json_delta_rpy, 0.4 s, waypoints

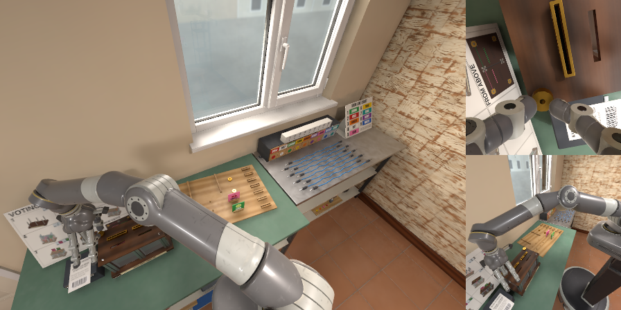R 429 654 196, 0 0 -100, -100 -4 0, 12, tips 0 -19 176, 30 125 157, 0 16 178, -30 122 159. Base. Camera 21 144 963, 71 -11 -70, -15 -99 0

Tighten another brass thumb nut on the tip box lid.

{"arm": {"position": {"x": 0.3, "y": 0.8, "z": -8.8}, "rotation": {"roll": 0.0, "pitch": 0.0, "yaw": 9.0}, "thumb": {"thumb_x": 0.0, "thumb_y": 0.1, "thumb_z": 0.1}, "index": {"index_x": 0.0, "index_y": 0.5, "index_z": -0.4}, "middle": {"middle_x": 0.0, "middle_y": 0.4, "middle_z": 0.0}, "ring": {"ring_x": 0.0, "ring_y": 2.3, "ring_z": -1.9}}}
